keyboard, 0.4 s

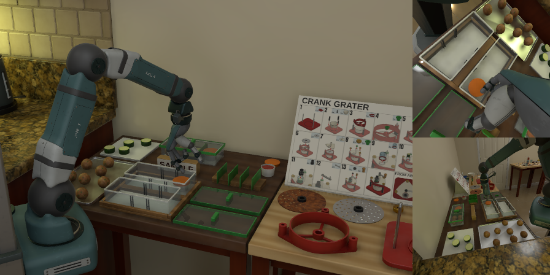R -54 696 1494, 55 80 -25, -71 61 35, 43, tips 15 7 124, 15 87 125, 6 44 74. Base. Camera 797, 0 38 93, 100 1 0

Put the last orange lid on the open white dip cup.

> d55 r9 w41 i7 e28 l3
